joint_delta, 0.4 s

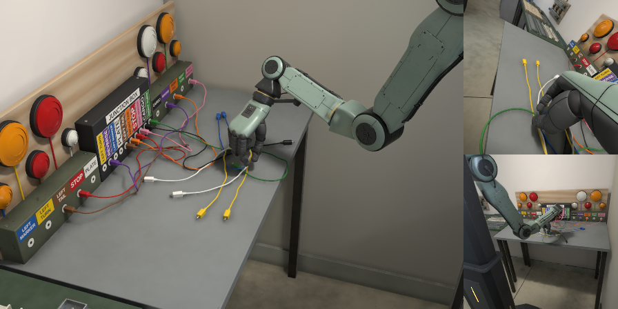R joints 26 16 88 37 -100 -76, 555 -100 51, -5 2 -100, 52 86 -1, 2, tips 20 41 149, 21 72 150, 8 53 90, -14 48 80. Torso joints 761. Base. Camera 141 1116 880, 31 -79 -54, -93 -35 -1

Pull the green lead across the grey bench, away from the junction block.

R477553403501427414501t500501500i500500500m500500500r500500500 B500500500
